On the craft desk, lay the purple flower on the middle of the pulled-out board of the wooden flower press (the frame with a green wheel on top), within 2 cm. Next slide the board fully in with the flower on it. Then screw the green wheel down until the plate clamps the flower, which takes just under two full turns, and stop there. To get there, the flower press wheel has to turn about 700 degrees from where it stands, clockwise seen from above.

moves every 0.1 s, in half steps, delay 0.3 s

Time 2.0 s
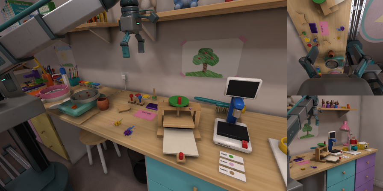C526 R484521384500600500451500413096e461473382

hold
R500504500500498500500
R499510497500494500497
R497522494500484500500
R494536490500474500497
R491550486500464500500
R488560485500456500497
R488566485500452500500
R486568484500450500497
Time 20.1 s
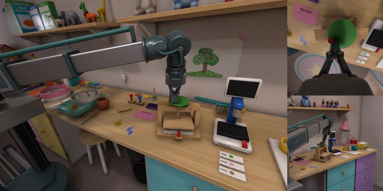C526 R521566374504597525599500483000e495514359

R524500562
R539500550
R551500540
R559500524
R565500509
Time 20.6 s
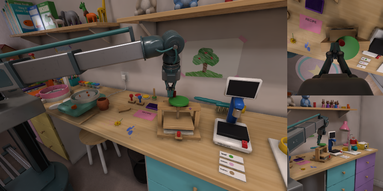C526 R521566386504597525599500483000e493514370

R564502491
R560500475
R551500459
R541500447
R524500438
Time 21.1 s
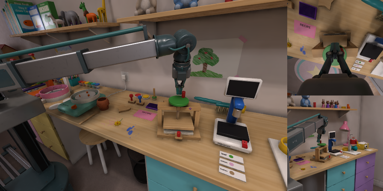C526 R533566389504597525599500483000e505513374

R508500437
R491500436
R475500440
R467500451
R460500463
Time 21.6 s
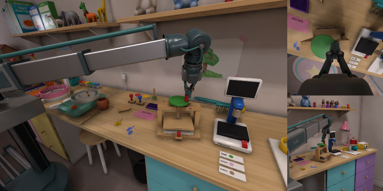C526 R539566379504597526599500483000e512513366

R465500477
R473500488
R483500493
hold
hold
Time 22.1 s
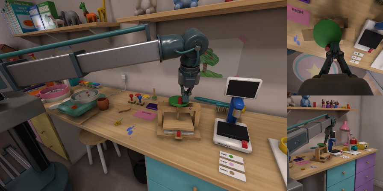C526 R532566370504597526599500483000e505513357

hold
R504494493
R508484484
R512464464
R511446445500500500533
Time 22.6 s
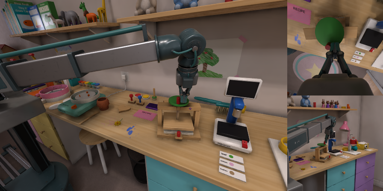C526 R532566370504597526599500483000e504513356

R504432423
R496426408500500500540
R488428403500500500540
R486438407500500500540
R486454427500500500540
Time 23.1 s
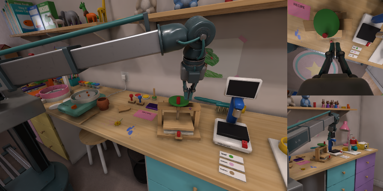C526 R533557360504597526599500483006e506507350

R492470451500500500540
R494484472500500500540
R498494487500500500529
hold
hold
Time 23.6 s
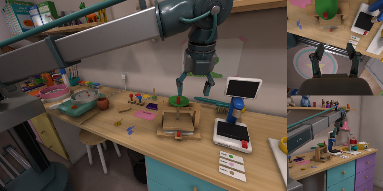C526 R531546344504597526599500483081e504496334

hold
hold
hold
hold
hold
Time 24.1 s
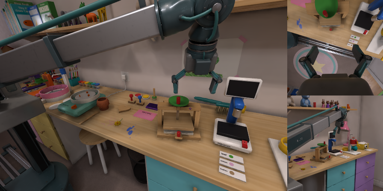C526 R531546344504597526599500483096e504496333

hold
hold
hold
hold
hold
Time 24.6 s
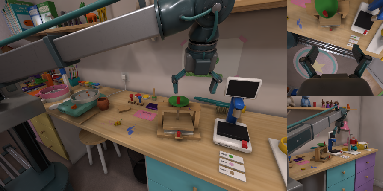C526 R531546344504597526599500483096e504496333

done
